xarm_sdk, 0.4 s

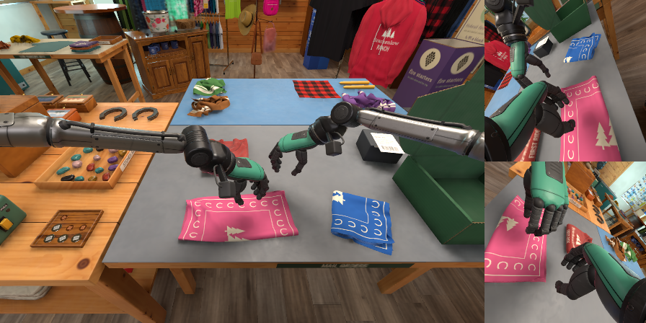R 566 -128 95, 1 2 -100, 35 94 2, 34, tips 15 22 124, 21 71 125, 4 71 125, -12 72 122, -28 74 109. L 465 -19 92, 1 -1 -100, -42 91 -1, 34, tips 15 -22 124, 21 -71 125, 4 -71 125, -12 -72 121, -27 -74 109. Base. Head 0 35. Camera 138 0 513, 74 0 -67, 0 -100 0
right.set_servo_cartesian([565.8, -127.9, 94.9, 178.9, 0.0, 159.5])
right.set_gripper_position(302)
right.move_thumb(15.2, 22.2, 123.9)
right.move_index(21.0, 71.4, 125.1)
right.move_middle(4.0, 71.3, 125.2)
right.move_ring(-12.3, 71.9, 121.5)
right.move_little(-27.7, 73.6, 108.8)
left.set_servo_cartesian([465.5, -18.6, 91.7, -179.2, 0.2, -155.1])
left.set_gripper_position(305)
left.move_thumb(15.2, -22.0, 124.5)
left.move_index(21.0, -71.5, 125.2)
left.move_middle(4.2, -71.4, 124.9)
left.move_ring(-12.5, -71.8, 121.4)
left.move_little(-27.4, -73.6, 109.2)
base.move(0.0, 0.0, 0.0)
head.move(0.1, 35.5)

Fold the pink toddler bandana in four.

right.set_servo_cartesian([547.3, -116.1, 76.1, 178.5, 0.1, 175.3])
right.set_gripper_position(305)
right.move_thumb(15.3, 21.9, 124.0)
right.move_middle(3.9, 71.4, 125.1)
right.move_ring(-12.4, 71.8, 121.6)
right.move_little(-27.8, 74.2, 109.1)
left.set_servo_cartesian([440.9, -78.7, 76.8, -179.0, 0.1, -166.6])
left.set_gripper_position(304)
left.move_thumb(15.3, -22.6, 123.8)
left.move_index(20.9, -71.0, 125.3)
left.move_middle(4.2, -71.5, 124.6)
left.move_ring(-12.5, -71.5, 121.5)
left.move_little(-27.3, -73.3, 109.6)
base.move(0.1, 0.0, 0.0)
